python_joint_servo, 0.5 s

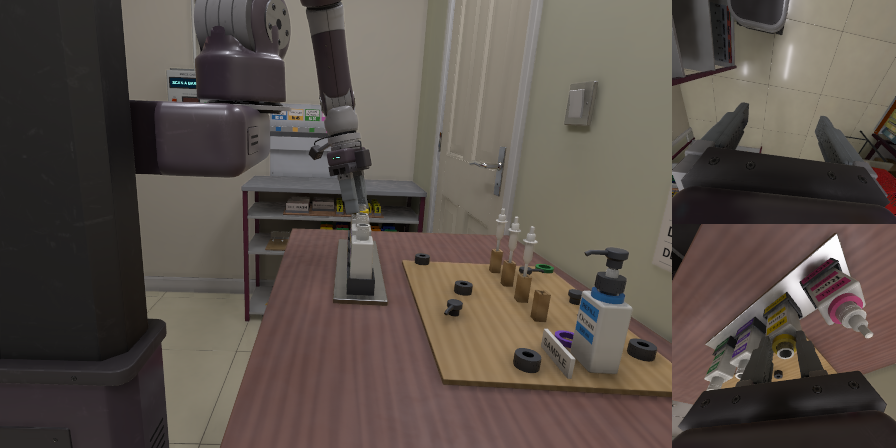R joints 25 4 77 74 -31 29 123, 321 -373 124, -13 -22 -97, 87 -49 0, 34. L joints 9 28 3 109 0 40 -9, 442 246 273, 0 0 -100, 0 100 0, 94. Torso joints 841. Base. Camera -554 -312 310, 97 -2 -25, -1 -100 4
right.servo_j([0.434, 0.074, 1.341, 1.299, -0.550, 0.513, 2.146])
right.gripper.move(0.034)
left.servo_j([0.149, 0.485, 0.058, 1.906, 0.001, 0.693, -0.150])
left.gripper.move(0.094)
torso.move(0.841)
base.move(0.000, 0.000, 0.000)

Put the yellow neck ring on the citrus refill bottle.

right.servo_j([0.435, 0.092, 1.350, 1.284, -0.561, 0.503, 2.157])
right.gripper.move(0.028)
